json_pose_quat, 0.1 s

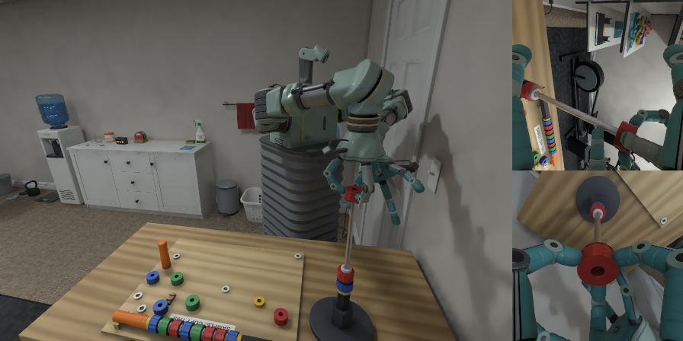R 614 -324 405, 0 0 -100, -87 48 0, 35, tips 0 -26 132, 22 13 132, -21 13 132. L 644 -245 372, 71 -50 -50, 64 16 75, 142, tips 0 82 147, 71 -41 147, -71 -41 147. Base. Camera 969 -763 671, -83 44 -35, 48 87 -4
{"right": {"position": [0.614, -0.324, 0.405], "rotation": [0.001, -0.508, 0.861, -0.002], "gripper": 0.035, "thumb": [0.000, -0.026, 0.132], "index": [0.022, 0.013, 0.132], "middle": [-0.021, 0.013, 0.132]}, "left": {"position": [0.644, -0.245, 0.372], "rotation": [0.489, 0.639, 0.584, 0.107], "gripper": 0.142, "thumb": [0.000, 0.082, 0.147], "index": [0.071, -0.041, 0.147], "middle": [-0.071, -0.041, 0.147]}, "base": [0.000, 0.000, 0.000]}

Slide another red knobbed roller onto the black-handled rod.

{"right": {"position": [0.613, -0.324, 0.388], "rotation": [0.001, -0.508, 0.862, -0.001], "gripper": 0.037, "thumb": [0.000, -0.028, 0.132], "index": [0.023, 0.014, 0.132], "middle": [-0.023, 0.014, 0.132]}, "base": [0.000, 0.000, 0.001]}
